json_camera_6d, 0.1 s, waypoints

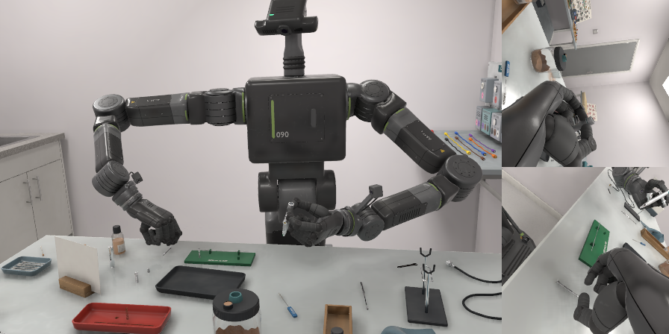R -227 209 1189, 11 97 23, 97 -6 -23, 5, tips 18 33 106, 18 62 108, 6 43 74, -10 40 66, -21 39 60. L 75 88 987, -90 -43 -2, 23 -51 83, 0, tips 18 -35 106, 19 -55 108, 7 -45 62, -11 -43 55, -23 -42 51. Base. Camera 502, -4 -97 -24
{"right": {"position": [-0.227, 0.209, 1.189], "rotation": [0.209, -0.246, 0.947, 0.972, -0.055, -0.229], "gripper": 0.005, "thumb": [0.018, 0.033, 0.106], "index": [0.018, 0.062, 0.108], "middle": [0.006, 0.043, 0.074], "ring": [-0.010, 0.040, 0.066], "little": [-0.021, 0.039, 0.060]}, "left": {"position": [0.075, 0.088, 0.987], "rotation": [0.365, -0.746, -0.557, 0.227, -0.510, 0.830], "gripper": 0.000, "thumb": [0.018, -0.035, 0.106], "index": [0.019, -0.055, 0.108], "middle": [0.007, -0.045, 0.062], "ring": [-0.011, -0.043, 0.055], "little": [-0.023, -0.042, 0.051]}, "base": [0.000, 0.000, 0.000]}

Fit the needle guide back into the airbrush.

{"right": {"position": [-0.227, 0.216, 1.191], "rotation": [0.219, -0.243, 0.945, 0.971, -0.045, -0.236], "gripper": 0.005, "thumb": [0.018, 0.033, 0.106], "index": [0.018, 0.061, 0.107], "middle": [0.007, 0.043, 0.074], "ring": [-0.010, 0.041, 0.065], "little": [-0.022, 0.039, 0.060]}, "left": {"position": [0.075, 0.086, 0.988], "rotation": [0.200, -0.937, -0.286, 0.210, -0.244, 0.947], "gripper": 0.000, "thumb": [0.021, -0.055, 0.094], "index": [0.024, -0.035, 0.090], "middle": [0.007, -0.045, 0.062], "ring": [-0.010, -0.044, 0.056], "little": [-0.022, -0.042, 0.050]}, "base": [0.000, 0.000, 0.001]}
